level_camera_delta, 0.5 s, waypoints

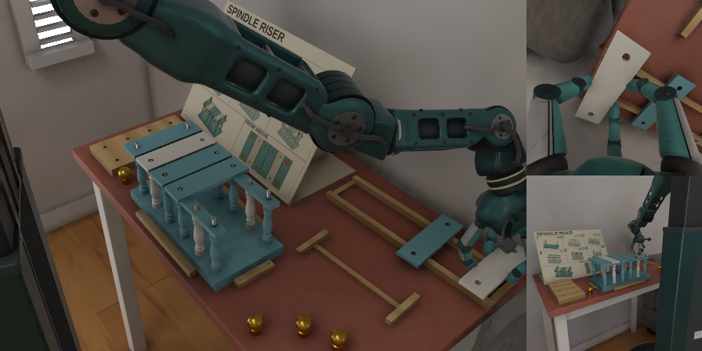R 395 708 671, 0 100 0, -65 0 76, 51, tips 0 -45 153, 24 14 153, -24 14 153. Base. Camera 763, 1 62 78, 100 -1 0

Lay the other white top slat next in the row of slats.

R500376500500500500486t500510498i494497498m504498499 B500500500
